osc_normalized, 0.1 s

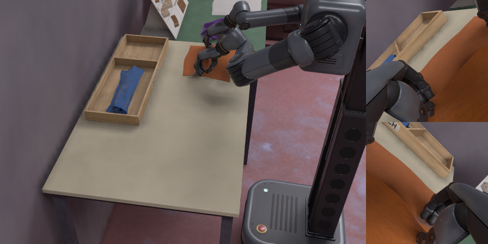R 478 -396 18, 7 -5 -100, 99 9 6, 21, tips 16 27 123, 25 65 125, 6 64 125, -14 64 121. L 479 -202 14, 7 5 -100, -99 10 -6, 4, tips 18 -40 120, 25 -59 123, 6 -62 123, -14 -62 121. Base. Camera 227 1426 1120, 16 -75 -65, -98 -21 0

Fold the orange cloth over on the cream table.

[0.007, 0.001, 0.002, 0.000, -0.014, 0.001, 0.56, 0.000, 0.000, 0.000, -0.001, -0.008, 0.000, 0.000, -0.017, 0.001, 0.001, -0.011, 0.000, 0.009, -0.002, 0.000, -0.003, -0.012, 0.000, 0.99, -0.002, -0.007, -0.001, 0.000, 0.000, 0.000, 0.000, 0.009, 0.000, 0.001, 0.011, 0.000, 0.000, 0.000, 0.000]
